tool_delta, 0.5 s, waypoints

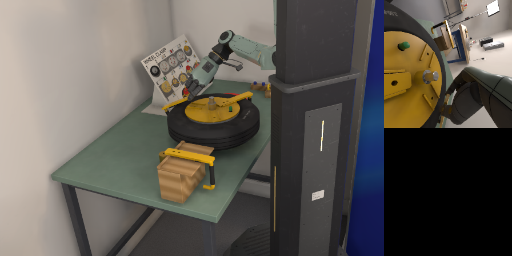R -56 726 1633, -54 80 26, -44 0 -90, 12, tips 21 35 148, 21 79 149, 8 54 76, -14 52 68. Base. Camera 1647, -4 47 88, 100 8 0

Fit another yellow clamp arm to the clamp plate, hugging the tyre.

R517500505500511500488t504536485i506464485m500500501r500500500 B500500500
